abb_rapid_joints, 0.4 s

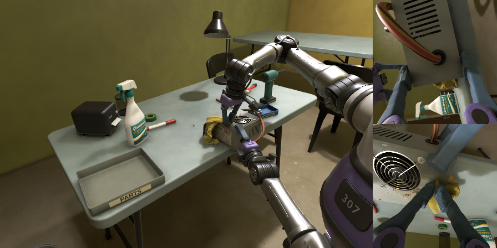R joints -28 105 36 126 -88 92 -74, 378 -412 104, 11 -22 -97, 88 47 0, 2. L joints 49 -15 -83 75 -140 5 -83, 347 -368 43, 9 -100 -1, 0 1 -100, 89. Torso joints 39. Camera 582 389 548, -5 -88 -48, -99 9 -7
T_ROB_R: MoveAbsJ [-27.9,105.4,35.6,126.0,-88.4,91.5,-74.3], vmax, fine, tool0;
T_ROB_R: g_MoveTo 1.8;
T_ROB_L: MoveAbsJ [49.1,-14.5,-83.3,75.4,-140.1,5.3,-82.8], vmax, fine, tool0;
T_ROB_L: g_MoveTo 89.0;
Set_torso [39.0];

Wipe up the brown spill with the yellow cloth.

T_ROB_R: MoveAbsJ [-22.9,96.8,34.0,127.6,-92.1,97.9,-78.5], vmax, fine, tool0;
T_ROB_R: g_MoveTo 0.0;
T_ROB_L: MoveAbsJ [49.0,-14.5,-83.4,75.2,-140.2,4.6,-82.9], vmax, fine, tool0;
T_ROB_L: g_MoveTo 79.6;
